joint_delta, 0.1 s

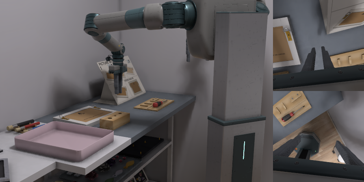R joints 128 27 -143 125 104 -46 77, 490 -180 296, 0 0 -100, 0 -100 0, 128. L joints 84 41 -112 89 -94 64 -97, 631 291 105, -1 0 -100, 55 -84 0, 22. Torso joints 871. Base. Camera -1403 1071 580, 89 -40 -21, -40 -91 0

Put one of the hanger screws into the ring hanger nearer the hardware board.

R501501500501500500500500 L498416504466509506549500 B500500500
